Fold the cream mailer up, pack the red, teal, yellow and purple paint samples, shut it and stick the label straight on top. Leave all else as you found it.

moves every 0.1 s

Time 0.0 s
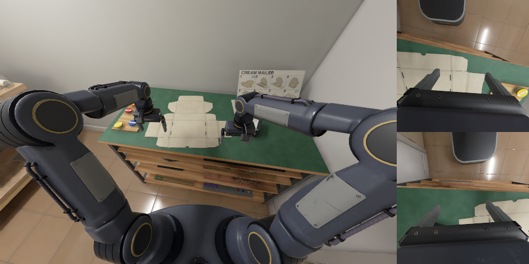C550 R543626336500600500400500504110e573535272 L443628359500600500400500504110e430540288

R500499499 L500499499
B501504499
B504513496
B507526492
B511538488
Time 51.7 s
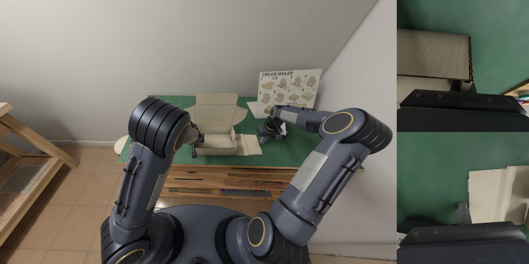C550 R596660362498600498400498496000e593559297 L495657365501586551400500502009e483544289

R493506502
R491501500
R491499500504500501500
R493496499508500502500
R495491499513500505500 L500502499
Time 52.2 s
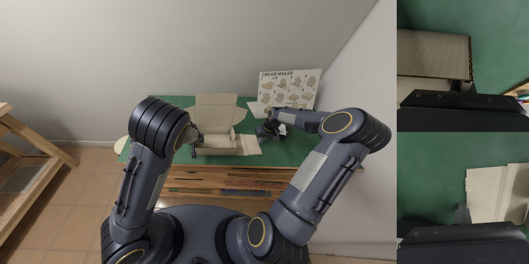C550 R593661363498600504400498496000e592558296 L494657365500586551400499502009e483544288

R495488499515501508500
R494488499511503509500
R493489499504505509500
R493490499500507508500
R492490498499507508540
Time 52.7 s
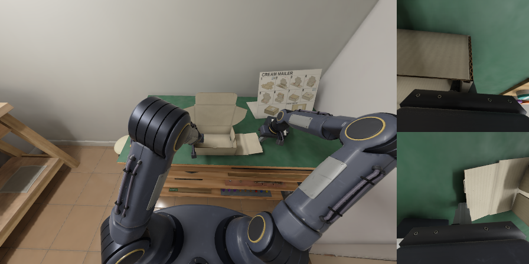C550 R592656363486597519401485503000e597554287 L494658365500586551400499502009e483544289

R489488498499504512540
R485486499498500517540
R482489500498498518540
R478493499498497517540
R477493499499497516540
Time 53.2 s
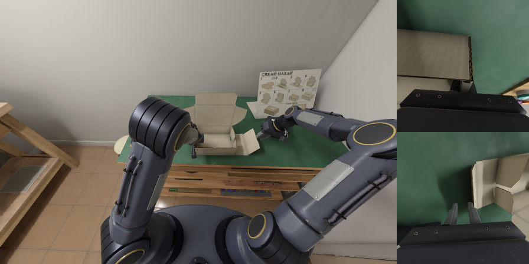C550 R586651363462591516408461505032e602558286 L494658365500586551400499502009e483545289

R479490499500498515528
R476489500501498515500
R472490500501498516500
R468490500501499517500
R464491500501499516500
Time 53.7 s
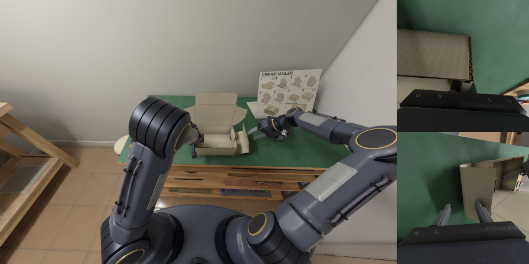C550 R573646363437576515423436502059e607563286 L494658365500586551400499501009e483544289

R466494500500500510500
R470497500
R469498499500500496500
R469498499500500490500
R472498500500500485500
